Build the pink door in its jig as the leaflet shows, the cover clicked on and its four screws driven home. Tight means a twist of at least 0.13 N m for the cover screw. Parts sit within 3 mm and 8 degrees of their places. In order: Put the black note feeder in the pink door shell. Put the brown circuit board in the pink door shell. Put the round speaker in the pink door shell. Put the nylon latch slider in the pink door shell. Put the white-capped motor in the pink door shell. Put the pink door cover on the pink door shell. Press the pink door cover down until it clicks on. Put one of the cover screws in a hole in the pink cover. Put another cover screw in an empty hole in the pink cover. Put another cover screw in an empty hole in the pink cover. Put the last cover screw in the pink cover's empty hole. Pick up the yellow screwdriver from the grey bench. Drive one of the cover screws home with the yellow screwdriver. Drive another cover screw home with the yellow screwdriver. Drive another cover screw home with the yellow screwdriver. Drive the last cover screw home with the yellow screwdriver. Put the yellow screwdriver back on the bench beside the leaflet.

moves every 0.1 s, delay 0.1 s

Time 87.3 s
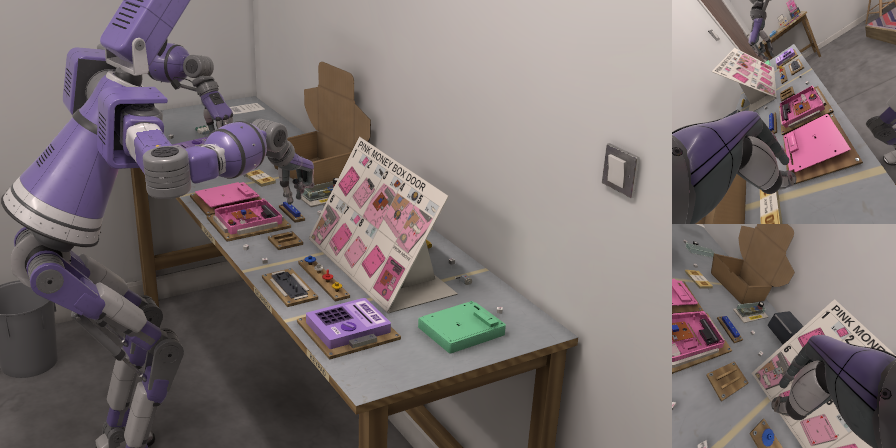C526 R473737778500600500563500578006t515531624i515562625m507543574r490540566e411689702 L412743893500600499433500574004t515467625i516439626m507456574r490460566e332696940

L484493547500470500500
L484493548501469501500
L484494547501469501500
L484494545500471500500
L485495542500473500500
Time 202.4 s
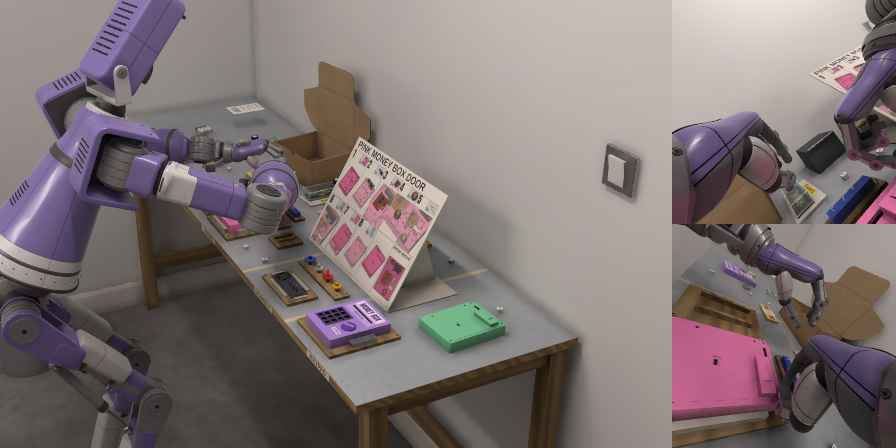C526 R460770826501598517511483598000t517539606i519552608m506544570r490541562e458718720 L460752856572569501431572498012t515466625i521440625m501439627r487440622e336735869

L520500499497523491500
L523500500496527490500
L524499500496527490500
L523499500497526490500
L522500499497524491500
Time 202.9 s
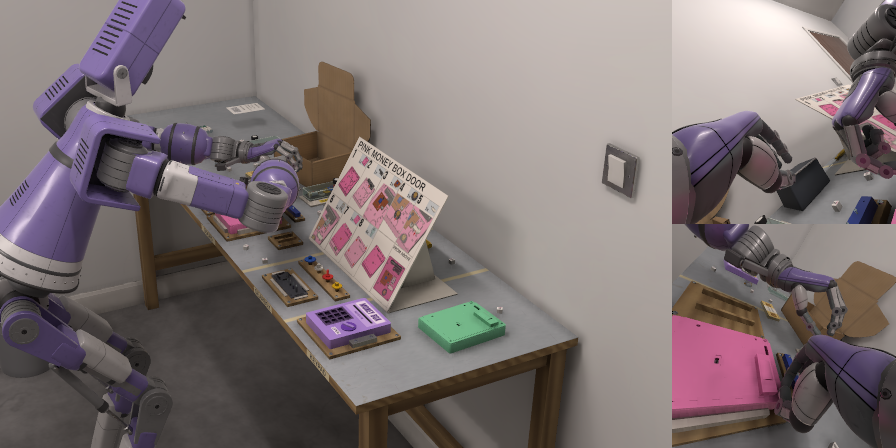C526 R460770826501599516511484598000t517539606i519552608m506544570r490541562e458717720 L472751854575555464449583521012t515466625i521440625m501439627r487440622e356730871

L516501499498519493500
L511500499499513495500
hold
hold
hold
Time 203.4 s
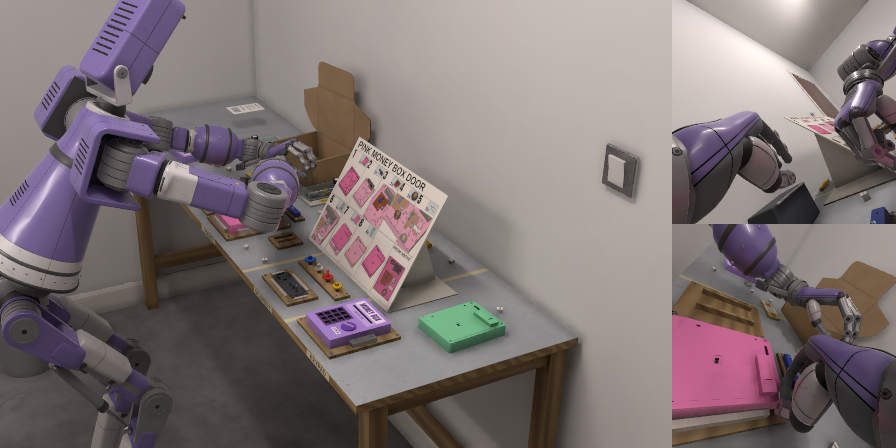C526 R461770826501599516511484598000t517539606i519552608m506544570r490541562e458717720 L478751853569547445464588530012t515466625i521440625m501439627r487440622e373729866

hold
R498494503 L495503508500501501500
R495490507 L488506516501502502500
R486491517499501500500 L481509524503502503500
R478497526498502500500 L476512530504502504500
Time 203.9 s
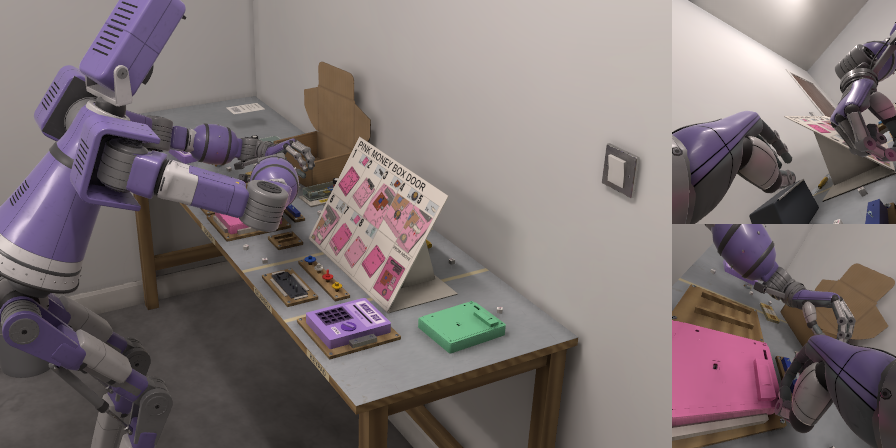C526 R459767828501599515512485598000t517539606i519552608m506544570r490541562e458717724 L474753857567549445462587531012t515466625i521440625m501439627r487440622e372728867

R473499532497502500500 L476512531504502505500
R473500532497502500500e492500538 L477511529503502505500
R477501527498501500500 L482508523502502503500
R483502521499501500500 L488506515502502502500
R489506513 L495503507
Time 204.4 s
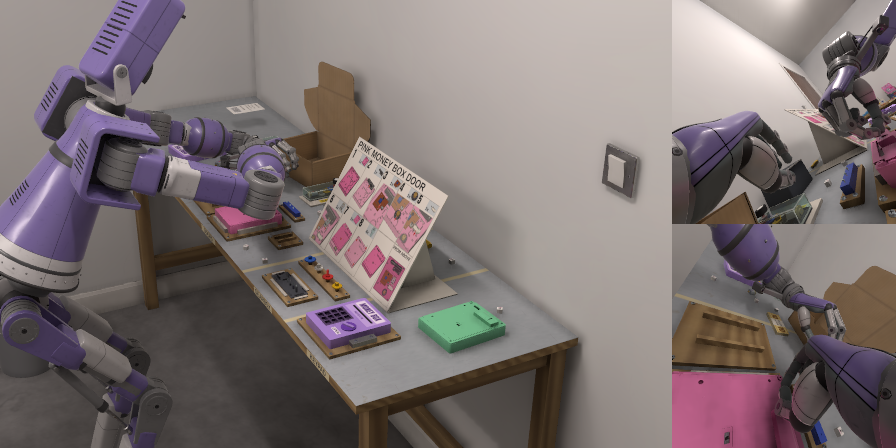C526 R446767843501599511514489598000t517539606i519552608m506544570r490541562e454718741 L463758872562556445458583537012t515466625i521440625m501439627r487440622e373725868

R494509507
R497507503
L500500500
hold
hold
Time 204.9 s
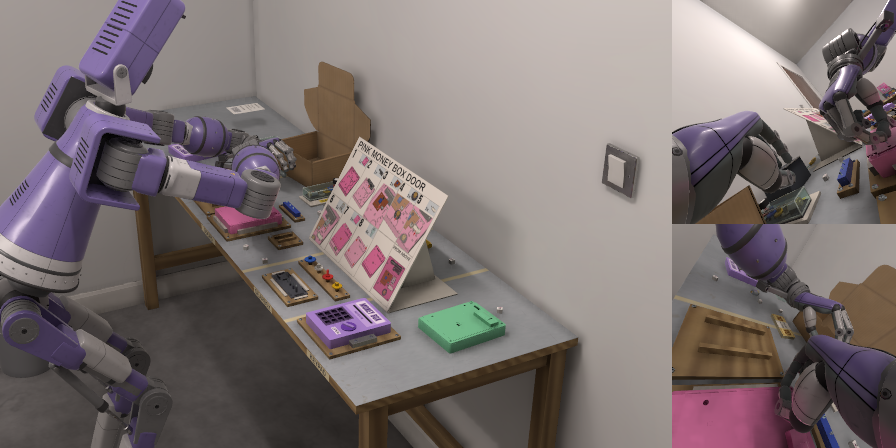C526 R444770846502599511515489598000t517539606i519552608m506544570r490541562e453720743 L462759873561557445457582538012t515466625i521440625m501439627r487440622e374725868

R500501500
R501502500
R501503500
R500502500
R499502500
R499502500
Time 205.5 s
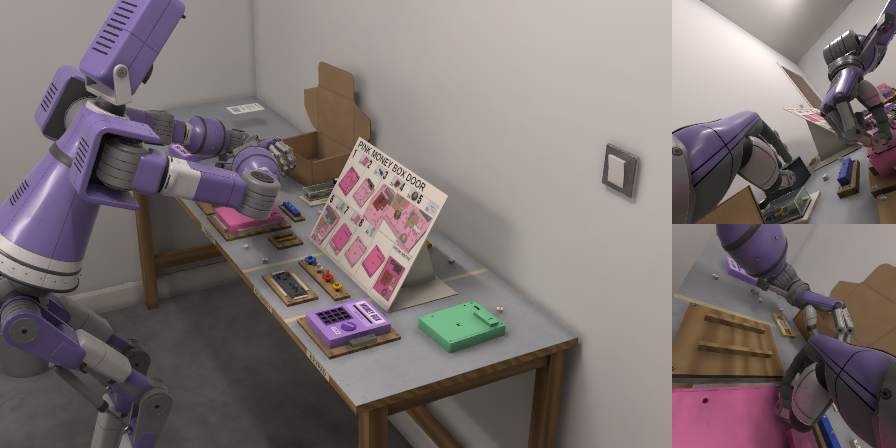C526 R444771846502599511515489598000t517539606i519552608m506544570r490541562e453720743 L462759873561557445457582538012t515466625i521440625m501439627r487440622e374725868

hold
R499501500
hold
R498500501
hold
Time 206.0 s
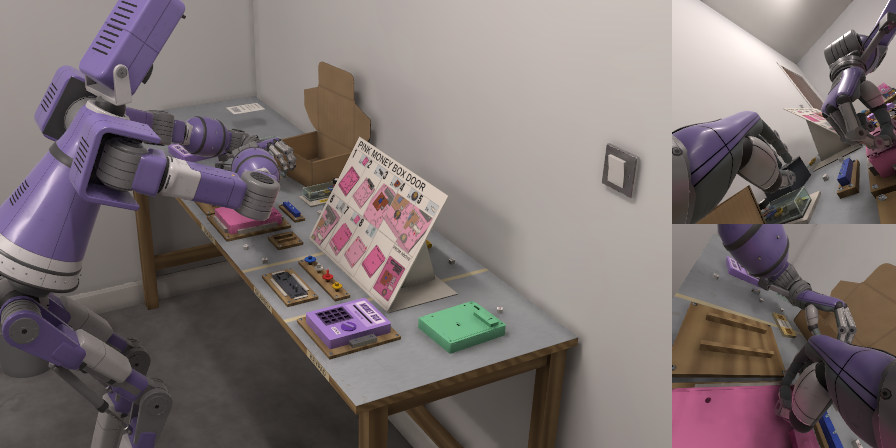C526 R443771846502599511515489598000t517539606i519552608m506544570r490541562e452721743 L462759873561557445457582538012t515466625i521440625m501439627r487440622e374725868

R499500500
hold
hold
hold
R501495500498500500500i500499499
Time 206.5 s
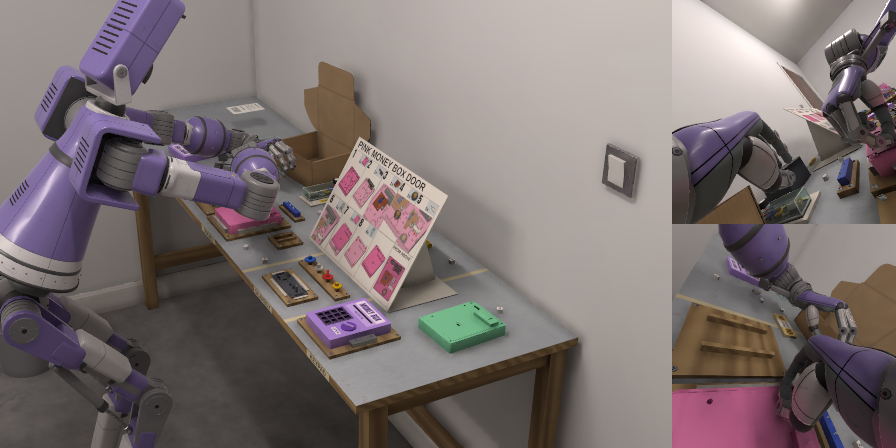C526 R443771846502599511515489598000t517540606i519551608m506544570r490541562e452721743 L462759873561557445457582538012t515466625i521440625m501439627r487440622e374725868

R503490500496500501500t500499500i500502500m500500502r500500502
R506488500493500501500t500496500i499506500m500499503r500499504
R509489499492500501500t500496500i499507500m500499503r500499504
R507492499494500501500m500500502
Rm500501502
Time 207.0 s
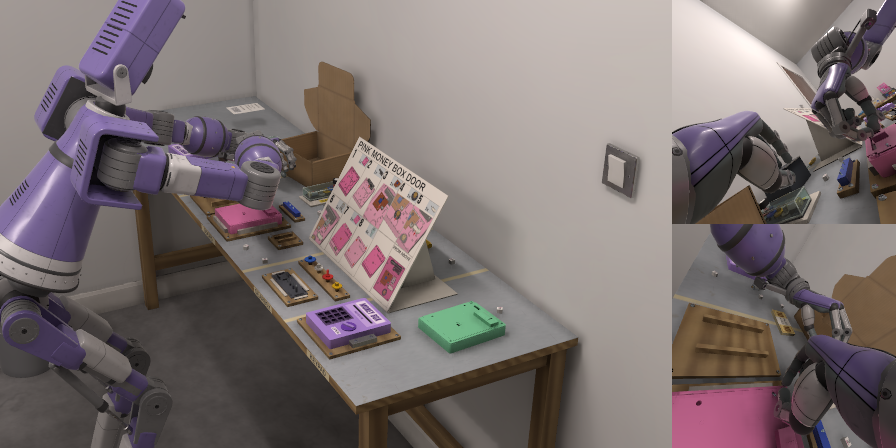C526 R446766845500600500515500599000t517536606i518558608m506543573r490540566e453715747 L462759873561557445457582538012t515466625i521440625m501439627r487440622e374725868

hold
hold
L493501500500494501500
L486501500500488501500
L477500501500482501500
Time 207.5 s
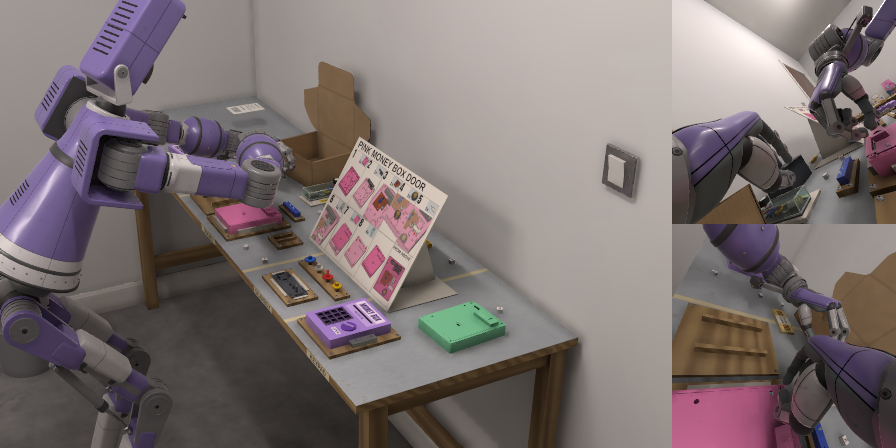C526 R446766845500600500515500599001t517535606i518559608m507544574r490540566e453715747 L459759873565558451453581535012t515466625i521440625m501439627r487440622e362726872

L474500501500478501500
R500502500500497500500 L470500500500474502500
R499506501500492500500 L468500499500473502500
R498508501500490500500 L469501499501473502500
R498507501500491500500 L474501498501477502500
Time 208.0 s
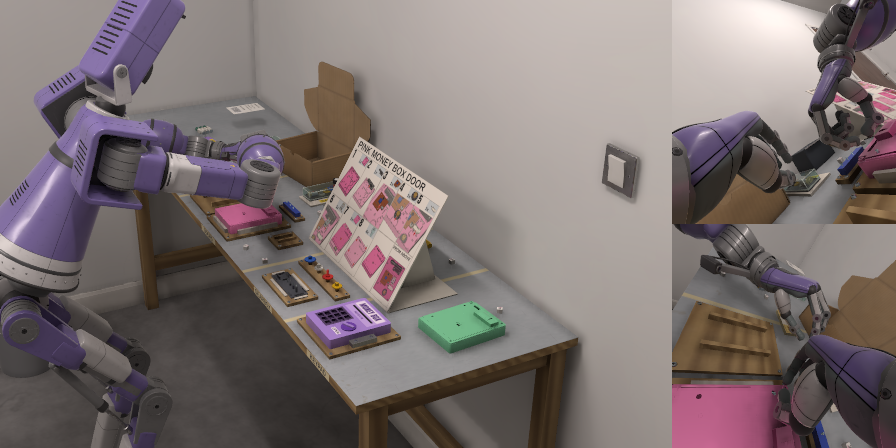C526 R445768845500600500506500600001t517535606i518559608m507544574r490540566e453715747 L445759875578561485440579511012t515466625i521440625m501439627r487440622e326725873

R499507501500492500500 L476502497500479502500
R499508500500495500500 L476502498500478501500
R499508500500497500500 L474502501501476502500
R500506500 L476502503501479502500
L482501503501485501500
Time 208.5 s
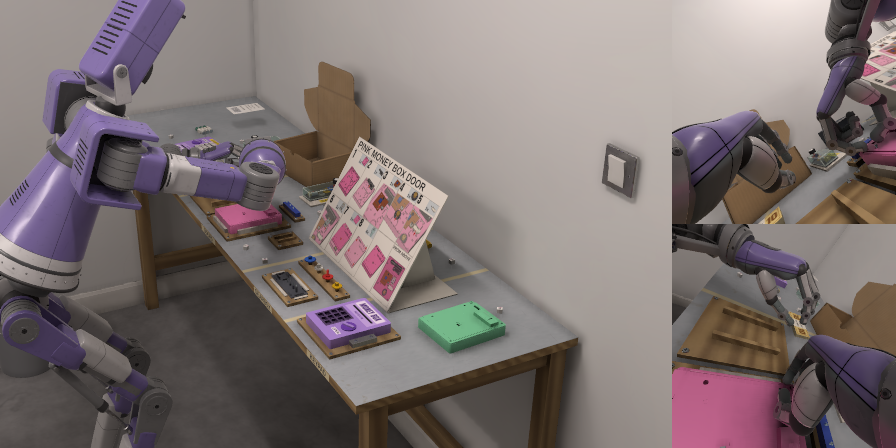C526 R445772846500600500497500600001t517535606i518559608m507544574r490540566e452717748 L432760875575564515437577487012t515466625i521440625m501439627r487440622e308745850

L490501502501491500500
L497501501500496500500
hold
hold
hold
hold
